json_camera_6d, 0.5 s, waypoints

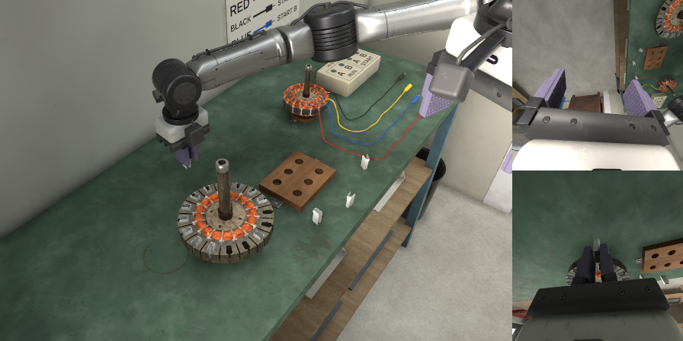R -145 -32 947, 0 73 68, 71 -48 52, 12. L 224 -44 460, 0 73 68, -52 -58 63, 94. Base. Camera 746, 0 -73 -68
{"right": {"position": [-0.145, -0.032, 0.947], "rotation": [-0.705, -0.485, 0.518, 0.709, -0.480, 0.516], "gripper": 0.012}, "left": {"position": [0.224, -0.044, 0.460], "rotation": [-0.854, 0.356, -0.380, -0.520, -0.582, 0.625], "gripper": 0.094}, "base": [0.000, 0.000, 0.000]}

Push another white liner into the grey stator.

{"right": {"position": [-0.146, -0.035, 0.944], "rotation": [-0.705, -0.485, 0.518, 0.709, -0.480, 0.516], "gripper": 0.009}, "left": {"position": [0.223, -0.048, 0.457], "rotation": [-0.854, 0.356, -0.380, -0.521, -0.582, 0.625], "gripper": 0.094}, "base": [0.000, 0.000, 0.000]}
